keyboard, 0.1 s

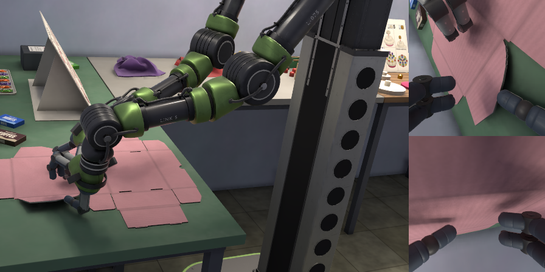R -297 632 1165, -52 63 -57, 64 -16 -75, 45, tips 0 -31 131, 12 31 130, -12 31 130. L -256 609 1053, -60 64 48, 50 77 -40, 44, tips 0 30 129, 12 -31 131, -12 -31 131. Base. Camera 650, 5 38 92, 99 -13 0

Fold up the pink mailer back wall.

R> d25 r6 w9 e1 x1 L> f5 k2 e2 l2 x1
